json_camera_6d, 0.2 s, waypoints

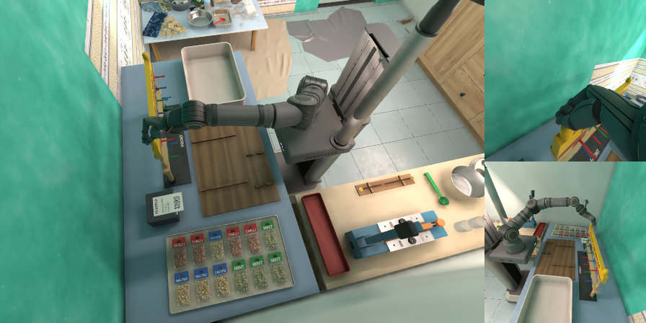R -299 -64 742, -50 68 53, -68 -69 25, 0, tips 12 35 104, 18 43 106, 3 44 105. Base. Camera 1001, 3 -44 -90
{"arm": {"position": [-0.299, -0.064, 0.742], "rotation": [-0.538, 0.237, -0.809, -0.679, -0.691, 0.249], "gripper": 0.000, "thumb": [0.012, 0.035, 0.104], "index": [0.018, 0.043, 0.106], "middle": [0.003, 0.044, 0.105]}, "base": [0.000, 0.000, 0.000]}

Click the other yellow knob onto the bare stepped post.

{"arm": {"position": [-0.297, -0.073, 0.724], "rotation": [-0.537, 0.237, -0.809, -0.679, -0.691, 0.249], "gripper": 0.001, "thumb": [0.014, 0.050, 0.098], "index": [0.017, 0.032, 0.101], "middle": [0.004, 0.039, 0.103]}, "base": [0.000, 0.000, 0.000]}
